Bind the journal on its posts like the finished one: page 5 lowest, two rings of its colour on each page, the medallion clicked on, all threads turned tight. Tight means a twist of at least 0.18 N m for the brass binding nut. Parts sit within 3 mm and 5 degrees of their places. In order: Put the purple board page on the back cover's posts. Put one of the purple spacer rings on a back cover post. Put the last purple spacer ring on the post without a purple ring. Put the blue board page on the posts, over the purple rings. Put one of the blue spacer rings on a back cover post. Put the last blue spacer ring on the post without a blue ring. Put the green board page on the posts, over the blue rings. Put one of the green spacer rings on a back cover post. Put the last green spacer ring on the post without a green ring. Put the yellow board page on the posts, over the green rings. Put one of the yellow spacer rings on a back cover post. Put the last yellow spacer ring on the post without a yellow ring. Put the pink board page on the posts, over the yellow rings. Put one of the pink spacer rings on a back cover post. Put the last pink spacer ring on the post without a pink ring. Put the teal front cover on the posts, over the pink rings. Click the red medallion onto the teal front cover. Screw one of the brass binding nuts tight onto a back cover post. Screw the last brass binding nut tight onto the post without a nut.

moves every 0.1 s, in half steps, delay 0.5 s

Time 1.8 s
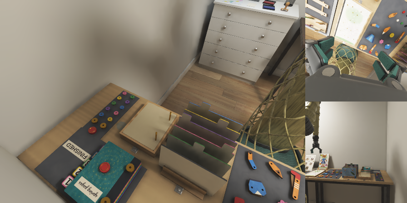C546 R651562257500600500407500538112e641397312

hold
B500500498
B500500493
B500500486
B500500479
B500500472
R499500501 B500500466
R499500501 B500500459
B500500453
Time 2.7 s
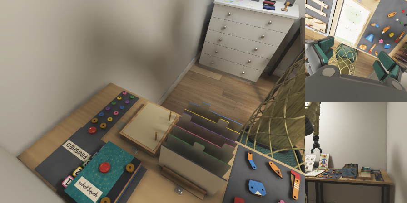C546 R648562258500600500408500540112e640397313

B500500447
R499498501 B500500442
B500500437
B500500432
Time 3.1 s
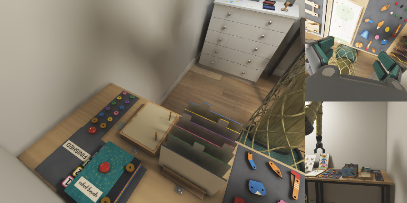C546 R635562266500600500413500549112e633397322

R501500501 B500500428
B500500425
B500500422
B500500419
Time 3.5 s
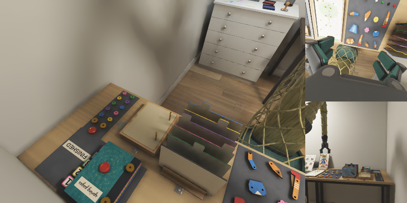C546 R615562283500600500422500563112e622397338

B500500417
B500500416
B500500415
R501500501 B500500415
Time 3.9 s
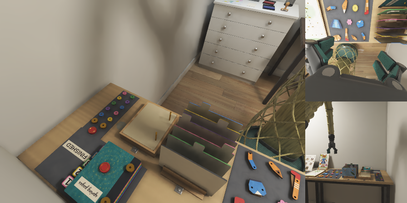C546 R594562309500600500438500579112e613397361

B500500415
B500500416
B500500418
B500500420
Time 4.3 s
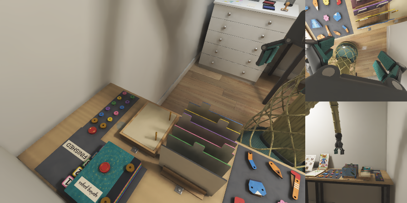C546 R578562343500600500460500592112e610397389

B500500423
B500500426
B500500430
B500500434
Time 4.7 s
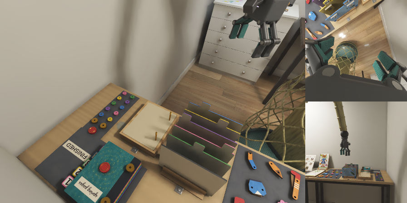C546 R571562381500600500484500599112e613397417

R500498497 B500500439
B500500444
B500500449
R499500499 B500500455
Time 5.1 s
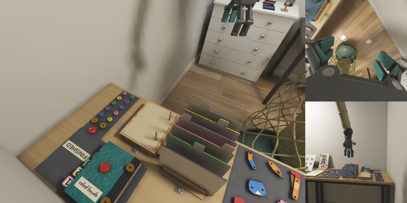C546 R573562415500600500507500600112e622397441

B500500461
B500500468
R500500497 B500500475
B500500482
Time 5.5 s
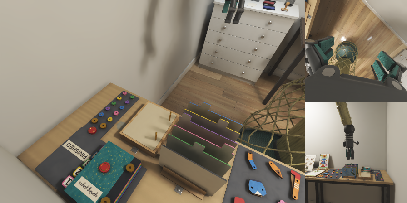C546 R580562439500600500524500597112e633397457

B500500488
R497500497
B503500505
B509500517
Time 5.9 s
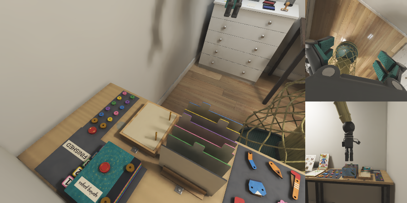C546 R585562453500600500533500594112e640397465

R499500499 B515500529
R494502497 B520501539
B525501549
B531502557
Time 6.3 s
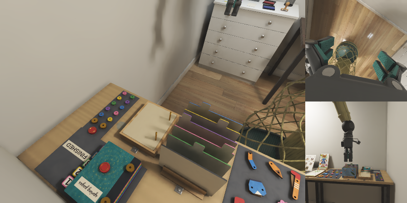C546 R586562455500600500535500594112e640397467

B535502565
R497502497 B538502570
B540503574
B542503579
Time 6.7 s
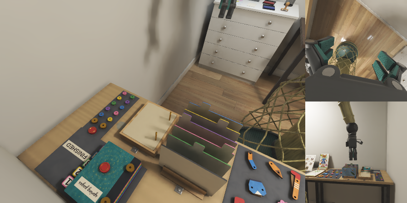C546 R571562442500600500524500597112e624397459

B542503578
B542503577
B541503576
B538503571
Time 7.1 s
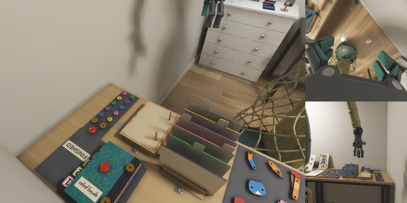C546 R548562414500600500503500600112e596397442

B535503564
B531502557
B526502547
B521501538
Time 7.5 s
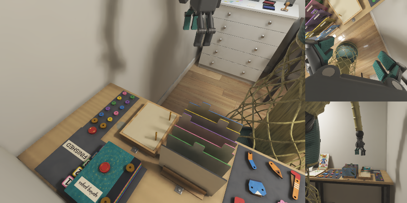C546 R530562377500600500480500598112e570397415

R503498503 B515501528
R501498504 B509501517
R501498504
hold
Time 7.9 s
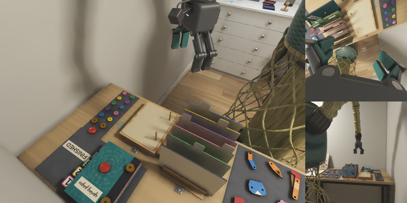C546 R522562347500600500463500593112e555397392

hold
hold
hold
R504504496503486500460 B500500500
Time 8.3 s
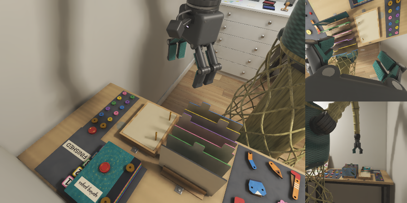C546 R520562338500600500458500591112e551397385

R511508494506472500460
R514510491507464498460
R513512490507464498460
R513512490508464500467
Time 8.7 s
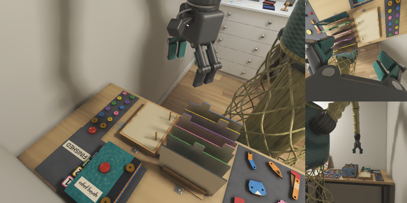C546 R520562338500600500458500591112e551397385

R511510491507464501500
R513510490506464500500
R514510491507464498500
R513510493508464500500
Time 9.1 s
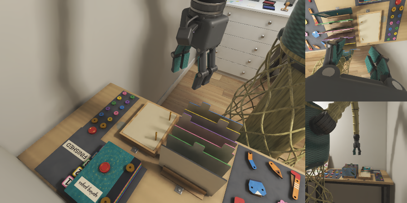C546 R522564337500600505438496578056e550399382

R511512491508462500500
R513510490507462498500
R513510490507464498500
R511510491506464500500e500510483
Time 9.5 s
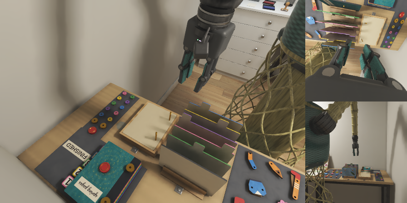C546 R525566335498599510419493558036e550402378

R511512491507464501500e501510482
R513510490508464500500e504510482
R513510490507464498500e504510482
R513510490506464500500e505508480
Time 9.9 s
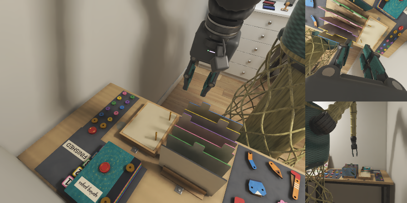C546 R527569333495599515406490533036e550404374

R511512491506464500500
R511510491508464500500
R511510491508464500500
R513510490507464498500
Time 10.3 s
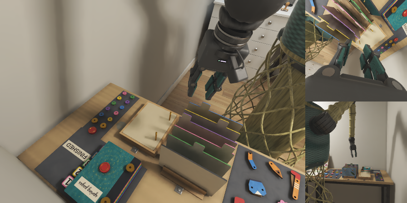C546 R530571331491598518401490506036e550406370

R513510490507464498500
R511510491506464500500
R513512493506464500500e496512490
R514512491508464500500e477518503
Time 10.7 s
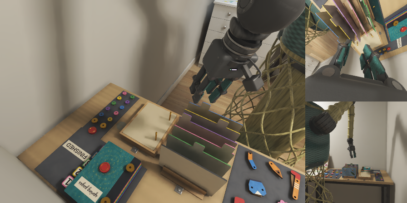C546 R532573329486597520403490478036e552408365

R511512491508464500500e486516497
R510510490507464498500e491512494
R513510490507462498500e475518503
R514510489506462500500e479518502
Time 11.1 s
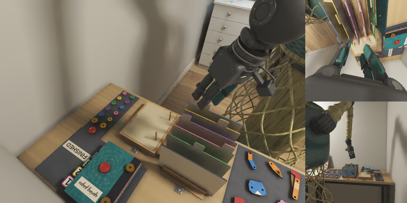C546 R535576327480596521412492452036e552410362

R511512491506464500500e496512490
R510510493506470500500e504508487
R508506494506478500500e490510499
R506502497503488500500e486508506
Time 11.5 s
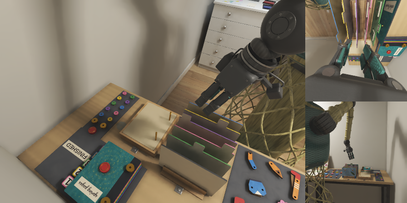C546 R537578324475595520429496430036e548414362

hold
hold
hold
hold
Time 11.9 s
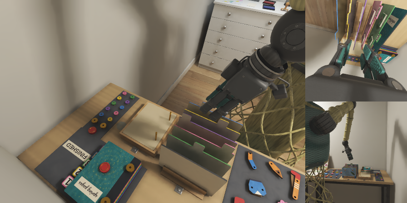C546 R540580323471594518447500415036e547416361

hold
R506528497500500500483e487526485
R511558497e463558481
R513574496e452576478
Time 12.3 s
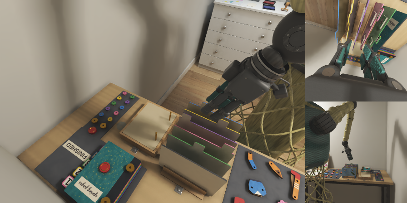C546 R540580323471594518448500415036e546417361

R511574494e446582487
R508570497e459574482
R504564501e462570491
R503554500500500500500e456568502
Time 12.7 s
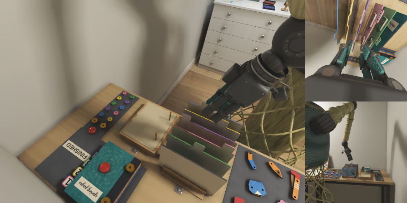C546 R541586322471594518448500415018e542422359

R500542500e467554502
R499522501
R501506501
hold
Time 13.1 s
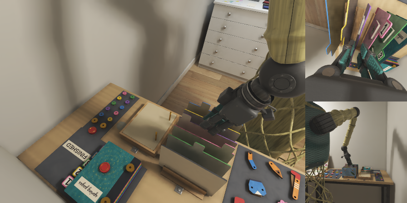C546 R542601322471594518448500415019e532439356

R501498499500500500481
R500500500
hold
hold
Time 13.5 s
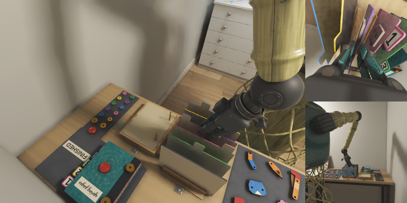C546 R542607322471594518448500415019e528446356

hold
hold
R500472500
R500440500e505452530
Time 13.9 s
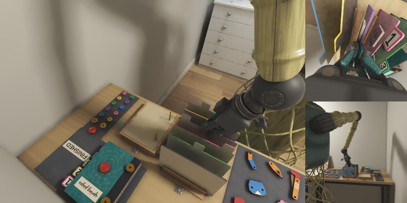C546 R542607322471594518447500415002e528446356

R501412501e506434545
R501400501e511426552
R500394500e512424559
R496396501500502497500e508428569
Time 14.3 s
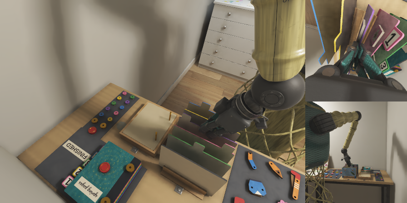C546 R542605322471594518447500415002e529444357

R483404509501508490500e487446588
R466416517505514483500e466470604
R454432525507520476500e449496610
R448448528507524473500e443516607
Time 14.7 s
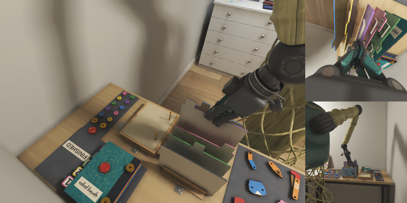C546 R542585322471594518448500415002e531428368

R448468528508526472500
R451486527508524472500
R451498527507524473500
R451506527507524473500
